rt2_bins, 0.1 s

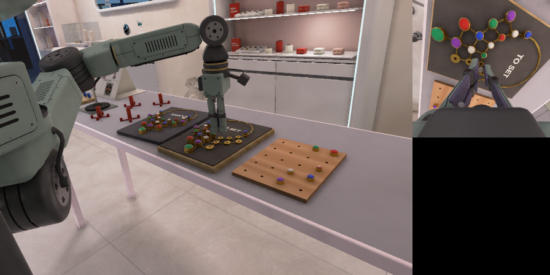R 696 -139 67, 0 0 -100, 100 3 0, 10. Base. Camera 23 -373 346, 85 35 -40, 35 -93 -9

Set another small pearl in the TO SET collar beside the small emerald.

0 129 128 124 128 128 128 255 128 128 128
